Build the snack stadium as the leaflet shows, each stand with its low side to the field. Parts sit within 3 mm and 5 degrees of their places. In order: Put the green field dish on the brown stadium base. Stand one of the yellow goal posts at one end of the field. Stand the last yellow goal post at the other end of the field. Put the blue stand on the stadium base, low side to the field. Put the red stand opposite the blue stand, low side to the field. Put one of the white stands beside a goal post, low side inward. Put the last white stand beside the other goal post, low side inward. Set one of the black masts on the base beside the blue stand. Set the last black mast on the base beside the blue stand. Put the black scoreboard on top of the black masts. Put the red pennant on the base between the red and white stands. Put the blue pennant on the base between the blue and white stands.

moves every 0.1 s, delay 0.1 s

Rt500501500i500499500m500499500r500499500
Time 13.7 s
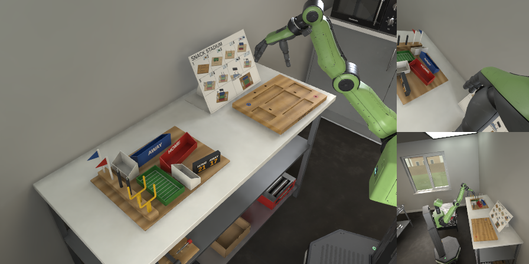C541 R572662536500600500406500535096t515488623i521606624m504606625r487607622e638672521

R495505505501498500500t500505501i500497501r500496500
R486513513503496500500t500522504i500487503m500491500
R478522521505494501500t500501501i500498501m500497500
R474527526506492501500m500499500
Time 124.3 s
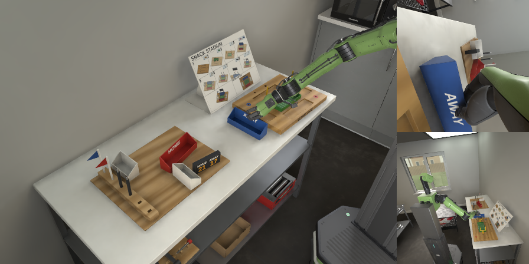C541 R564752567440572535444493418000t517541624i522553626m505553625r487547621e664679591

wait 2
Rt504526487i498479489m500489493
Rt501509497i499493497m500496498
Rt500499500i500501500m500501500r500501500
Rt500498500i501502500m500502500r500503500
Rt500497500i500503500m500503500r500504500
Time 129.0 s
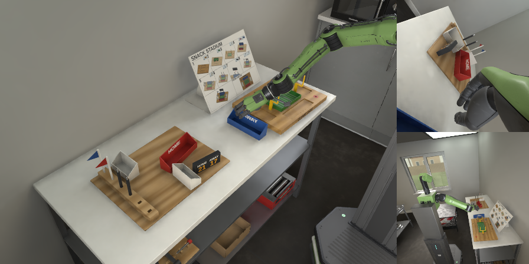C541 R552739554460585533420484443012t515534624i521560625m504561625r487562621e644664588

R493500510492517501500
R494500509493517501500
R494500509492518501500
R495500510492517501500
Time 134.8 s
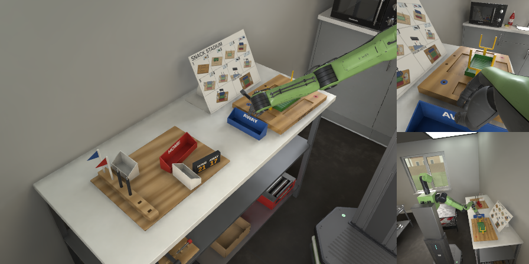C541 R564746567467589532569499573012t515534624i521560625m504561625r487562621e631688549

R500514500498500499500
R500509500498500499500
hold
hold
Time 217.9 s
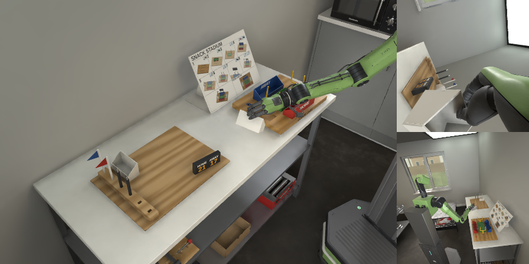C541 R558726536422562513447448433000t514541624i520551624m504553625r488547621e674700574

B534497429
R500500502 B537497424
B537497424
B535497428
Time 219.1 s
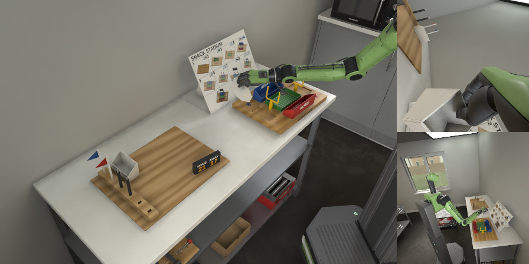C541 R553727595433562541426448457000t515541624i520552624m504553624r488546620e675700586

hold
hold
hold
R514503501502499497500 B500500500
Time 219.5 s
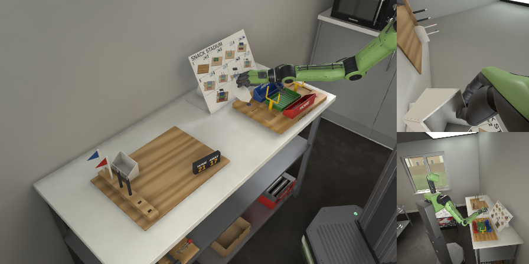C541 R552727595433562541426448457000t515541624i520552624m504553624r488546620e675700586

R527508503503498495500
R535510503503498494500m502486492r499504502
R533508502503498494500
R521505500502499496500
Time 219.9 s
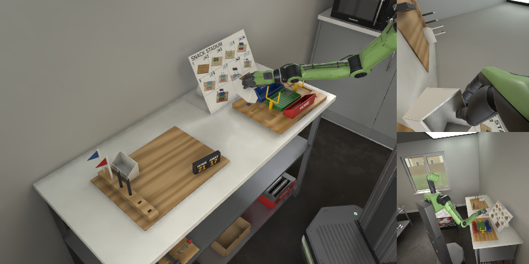C541 R562730596436564542424454454000t515540624i520552624m502552624r488546620e683698591

R508502499501500498500t509536479m503491495r500499500
hold
hold
R500499500t507536479m502491494 B501500501
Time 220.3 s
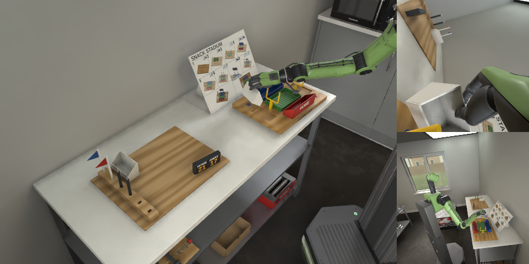C541 R567731596438566542423458452000t517541624i520553625m503550623r487548622e688697594

B506500511
B514500526
B520501538
R495502498 B519501537
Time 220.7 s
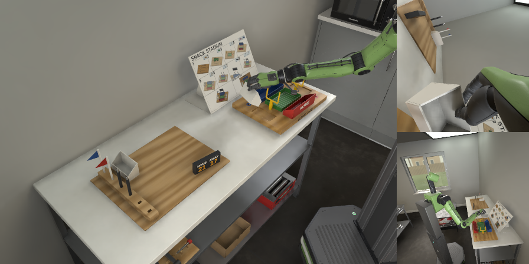C541 R563730592437566541424458450000t517541624i520553625m502550623r487548621e683697593

R497501498 B510500521
R503499500t506536480i498476487m503491495r500501500
R508496502
hold
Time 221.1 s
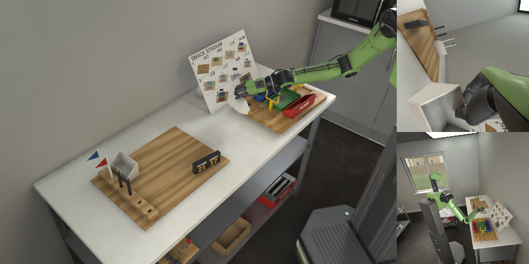C541 R550732579434566536428459445000t517541624i521553625m503551623r487548621e671697589

R499500500m500489493
hold
hold
hold
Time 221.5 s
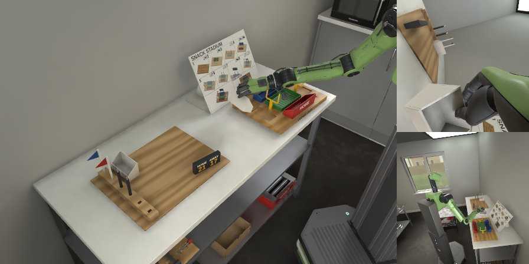C541 R551731581434566536428458445000t517541624i522553625m504551624r487549621e672697590

hold
hold
hold
R512500503504498498500
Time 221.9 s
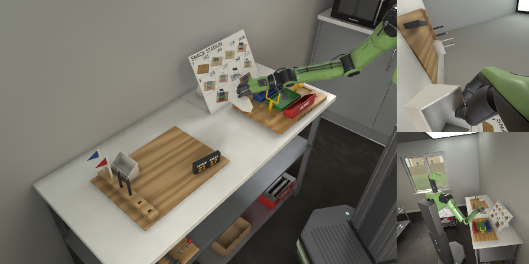C541 R552731581434566536428458445000t517541624i522553625m504551624r487549622e672697590

R527498507507495496500
R538497508509493494500
R542497504510491493500
R543498498510490492500
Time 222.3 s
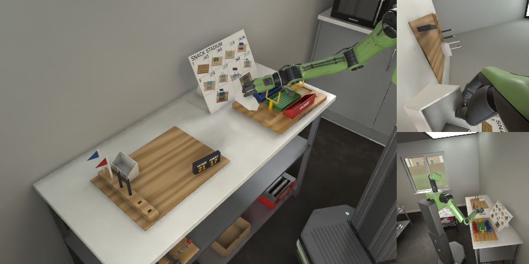C541 R561731583435566538429467438000t517541624i522553625m504551624r487549622e679692598

R540499493509489492500t505536479m501490494
R532507492506491494500
R523516494502494497500
R512520497499497500500
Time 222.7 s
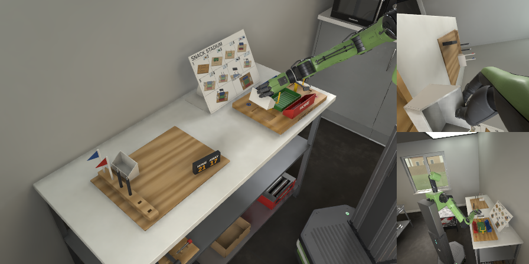C541 R577731581437568537437482425000t516541624i522553625m503551624r487549622e687680609

R504518499499499502500
R501511499
R500504499
R500500500499500500500
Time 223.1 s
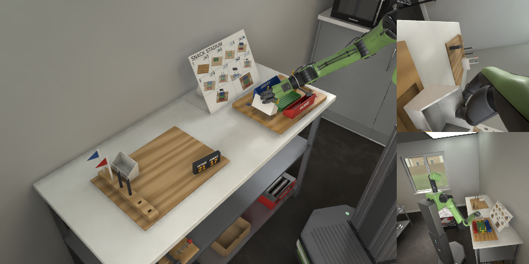C541 R580738580435567535439481423000t516541624i522553625m502551624r487549622e691684605

Rt504536480i497476487m503490495
hold
R500500499501500500500
R500500498503501500500
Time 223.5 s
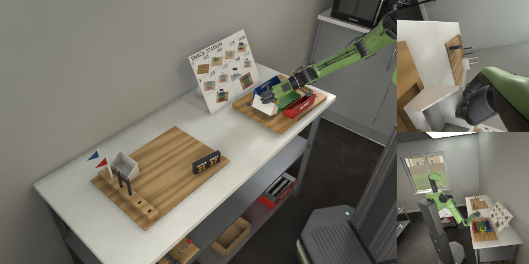C541 R580739581435568534439480423000t516541624i521553625m506552624r487549622e691684605

R500500496504501499500
R500502497
R500504499501500500500
R500505500500500501500
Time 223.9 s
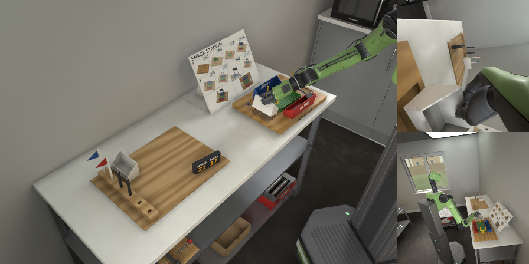C541 R580739580436566538438484423000t516541624i521553625m507552624r487549622e691686603

R500505500
R500505500
R501505499499500500500
R502504498
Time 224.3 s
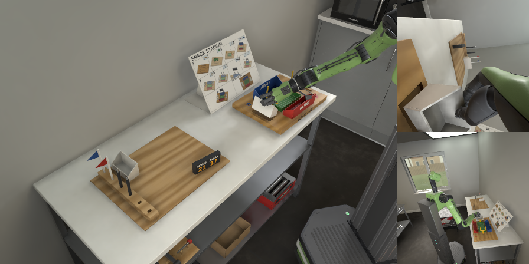C541 R580741580435566538438483423000t516541624i521553625m507552624r487549622e691688601

R504502497
R504501499501500499500
R504501501502500499500
R505501503502500498500
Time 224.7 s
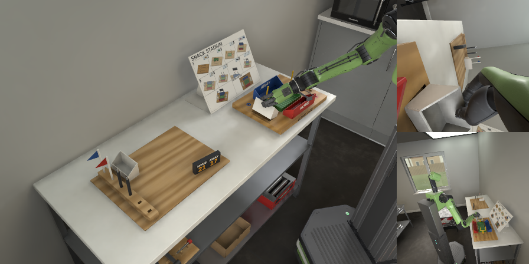C541 R581743579435566538438483423000t516541624i521553625m507552624r487549622e692688601

R505501504
R502502502499500500500
R499505499498501501500
R497506498497502501500
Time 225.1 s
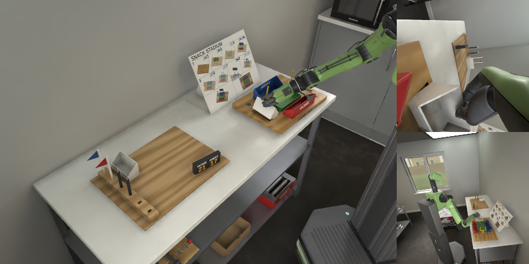C541 R582743580436567538438484423000t516541624i521554625m507551624r487549622e692687602

R496507497497502502500
R496507496497502502500
R496506496497502502500
R496505496497502502500
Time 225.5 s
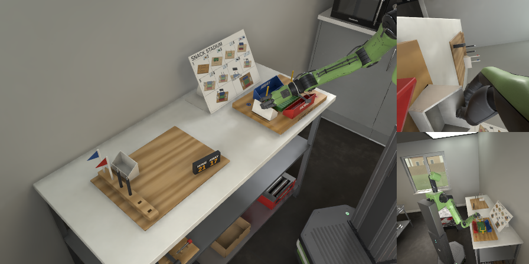C541 R580745579435567537437479425000t515541624i521553625m507553625r487549622e692691598

R496504496497502501500t506535480m498487493
R497503498498501501500
R498501499
hold
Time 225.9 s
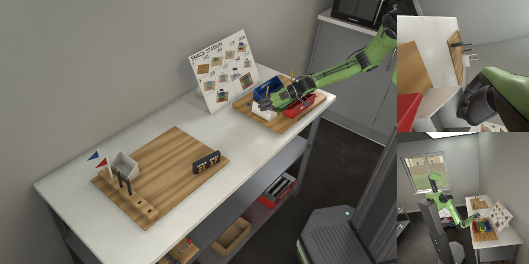C541 R579747578435567536436476428000t513541623i521552625m503554625r487549622e691694595

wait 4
R499500500
hold
hold
hold
Rt504519492i499488494m501493496
Rt501500500i500499500m500499500
Rt500499500i500501500m500501500r500502500
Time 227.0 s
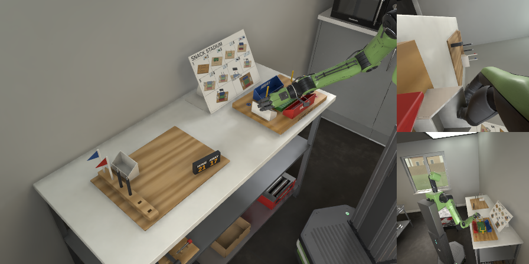C541 R578747578434567536436475427000t513541624i521552625m503555626r487549622e691694594

Rt500498500i500503500m500503500r500503500
Rt500497500i500504500m500504500r500505500
Rt501493500i500508500m500508499r500511500
Rt501493500m501506499r500512500
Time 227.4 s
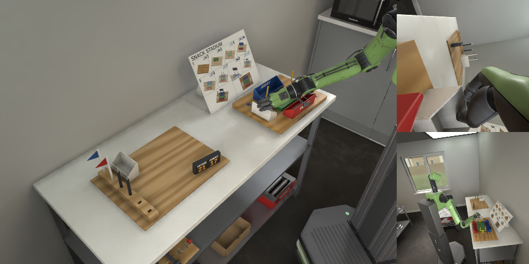C541 R578747578434567535436475428005t513537624i521556625m502558626r487553621e691694594

Rt501495500
Rt501498500
Rm501500500r500501500
R500497500i500501500
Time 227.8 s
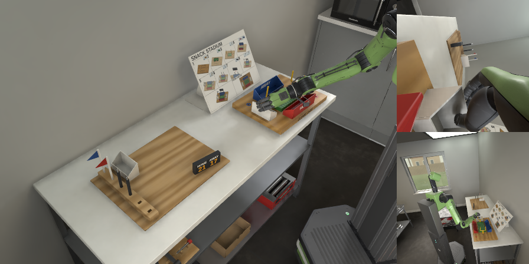C541 R578747578434567536436475428017t514531624i521562625m503563625r487564621e691694594

R500490500
R498482501499500499500
R496476504498502498500
R490477509496505497500
